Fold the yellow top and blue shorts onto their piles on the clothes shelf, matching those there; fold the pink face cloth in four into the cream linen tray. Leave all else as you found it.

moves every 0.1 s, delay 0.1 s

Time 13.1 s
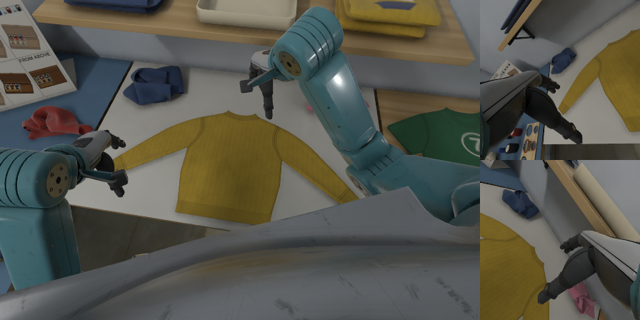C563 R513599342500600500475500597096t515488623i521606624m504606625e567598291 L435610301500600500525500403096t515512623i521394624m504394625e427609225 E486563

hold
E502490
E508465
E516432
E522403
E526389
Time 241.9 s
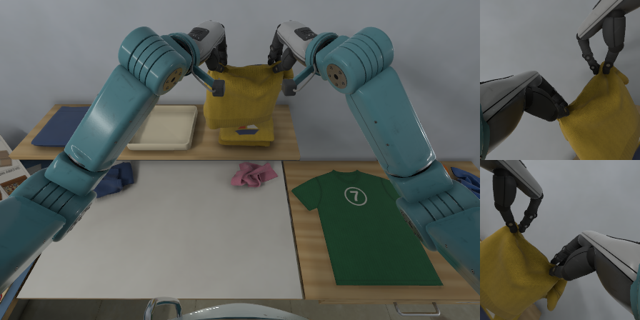C550 R520561372479579558473438574003t516534626i523551626m504554627e581584291 L490561372520579558473562426000t513465625i518450625m505449626e424581294 E500550

R500500484 L500501484
R499500491 L500500491
hold
R500500500
hold
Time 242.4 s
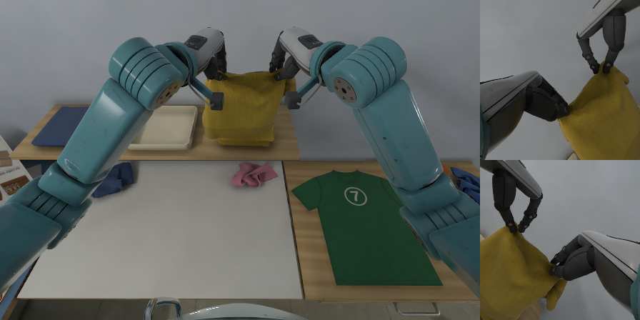C550 R520561365479579558473438574003t516534626i523551626m504554627e583586288 L490561365520579558473562426000t513465625i518450625m505449626e422583293 E500550

L500500500500501500500
hold
hold
hold
hold
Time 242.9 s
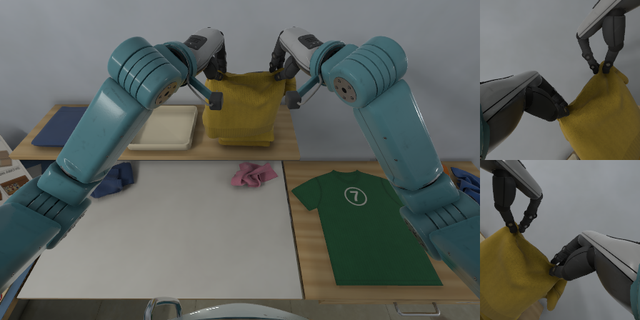C550 R520561365479579558473439574003t516534626i523551626m504554627e583586288 L490561365521579558472561426000t513465625i518450625m505449626e422583293 E500550

B495498500
B483494501
B469490501
B461488501
B464489501
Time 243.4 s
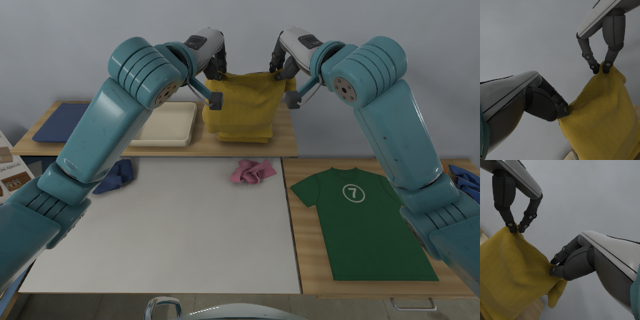C550 R521561365479579557473439574003t516534626i523551626m504554627e583586287 L490561365521579557473561426000t513465625i518450625m505449626e423583291 E500550

B477492501
hold
hold
hold
hold
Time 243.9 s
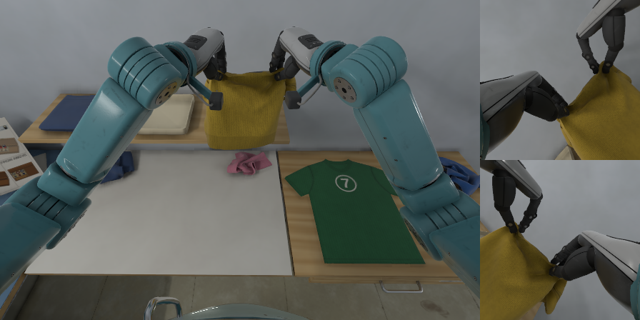C550 R520560365479579558473438574003t516534626i523551626m504554627e582586289 L490561365521579558472562426000t513465625i518450625m505449626e422583293 E500550

hold
hold
hold
hold
hold
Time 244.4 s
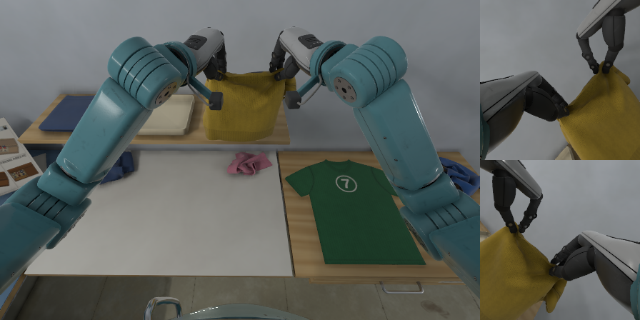C550 R520560365479579558473438574003t516534626i523551626m504554627e582586289 L490561365521579558472562426000t513465625i518450625m505449626e422583293 E500550

hold
hold
hold
hold
hold
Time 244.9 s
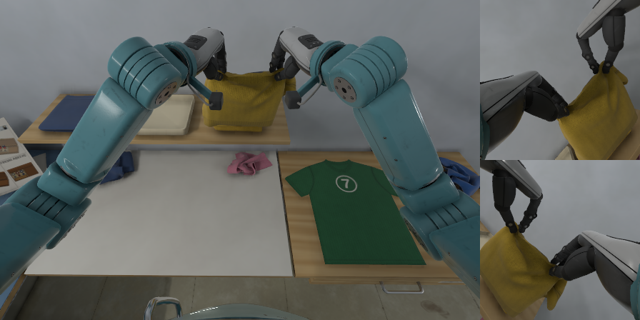C550 R520560365479579558473439574003t516534626i523551626m504554627e582586289 L490561365521579558472561426000t513465625i518450625m505449626e422583293 E500550

hold
hold
hold
hold
hold
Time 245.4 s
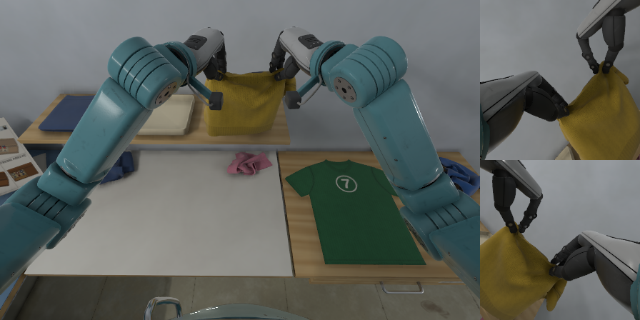C550 R520561365479579558473439574003t516534626i523551626m504554627e583586288 L490561365521579558472561426000t513465625i518450625m505449626e422583293 E500550

hold
hold
hold
hold
hold
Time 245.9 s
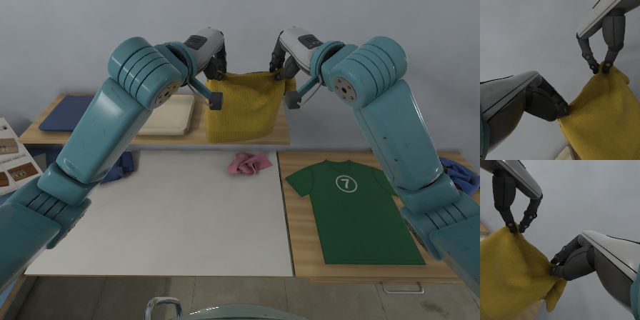C550 R520561365479579558473439574003t516534626i523551626m504554627e583586288 L490561365521579558472561426000t513465625i518450625m505449626e422583292 E500550

hold
hold
hold
hold
hold
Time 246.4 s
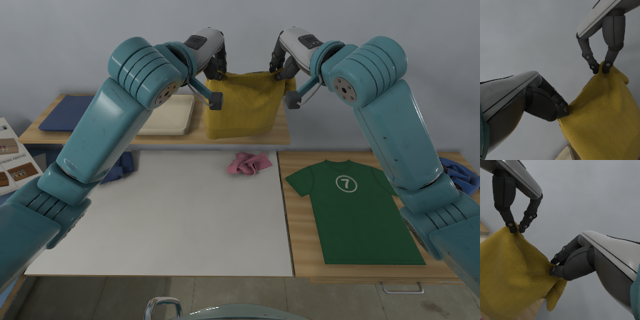C550 R520561365479579558473439574003t516534626i523551626m504554627e583586288 L490561365521579558472561426000t513465625i518450625m505449626e422583292 E500550

hold
hold
hold
hold
hold
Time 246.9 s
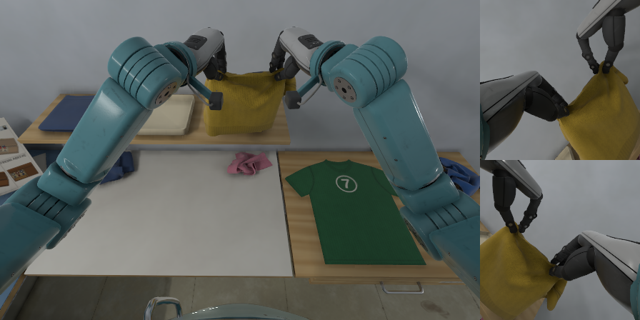C550 R520561365479579558473439574003t516534626i523551626m504554627e583586288 L490561365521579558472561426000t513465625i518450625m505449626e422583292 E500550

hold
hold
hold
hold
hold
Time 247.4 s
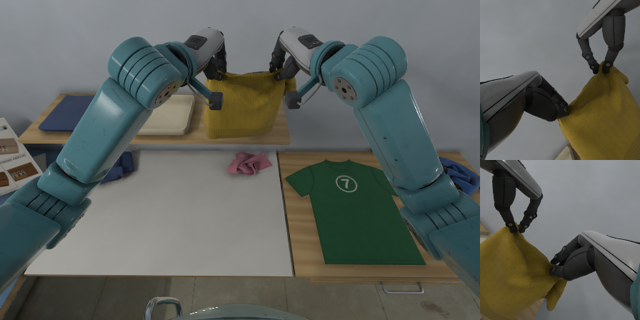C550 R520561365479579558473439574003t516534626i523551626m504554627e583586288 L490561365521579558472561426000t513465625i518450625m505449626e422583292 E500550

hold
hold
hold
hold
hold
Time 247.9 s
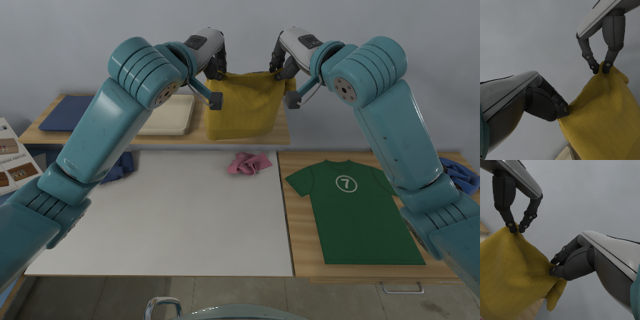C550 R520561365479579558473439574003t516534626i523551626m504554627e583586288 L490561365521579558472561426000t513465625i518450625m505449626e422583292 E500550

hold
hold
hold
R500501500 L500501500
R500505500e498506500 L500505500e503508499
